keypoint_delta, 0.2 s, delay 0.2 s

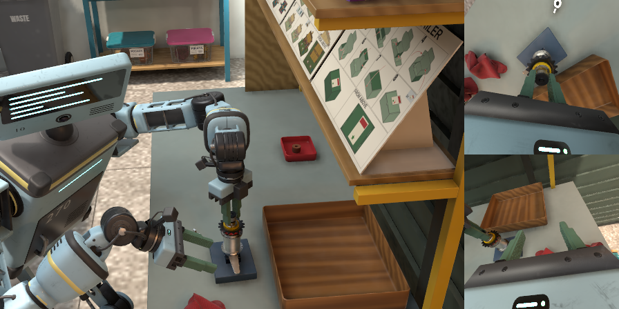R -63 833 920, 86 50 12, 13 1 -99, 70. L -14 896 1135, 0 100 -1, 69 0 72, 24. Base. Camera 1062, -1 53 85, 100 1 0

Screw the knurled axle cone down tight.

R500500500 L499500500521500497480500501 B500500500
